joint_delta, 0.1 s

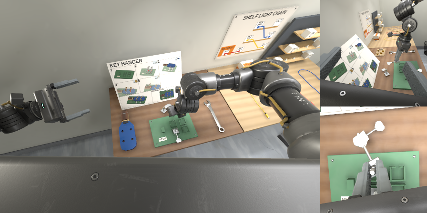R joints 70 17 -100 113 -74 -43 -23, 447 -72 118, 33 15 -93, 41 -91 0, 10. L joints -30 58 23 130 -32 28 -147, 379 296 356, 47 -88 -7, -83 -41 -39, 110. Torso joints 885. Base. Camera 117 1 744, 50 0 -87, 1 -100 0

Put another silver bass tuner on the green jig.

R533498444535476491664490 L499500502501500500501500
